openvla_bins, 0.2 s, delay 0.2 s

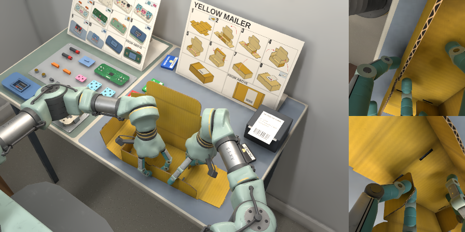R 56 147 1131, -22 53 81, -95 -32 -5, 60, tips 0 -1 143, 88 51 136, -5 11 146. L -66 165 1137, 8 75 65, -37 -59 72, 62, tips 0 70 147, 17 -8 148, -24 -14 147. Base. Camera 1015, 0 -63 -78

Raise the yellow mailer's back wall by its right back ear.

128 128 129 128 128 128 115 128 128 128 128 128 128 128 128 128 128 128 128 128 128 128 84 128 128 128 128 128 128 128 128 128 128 128 128
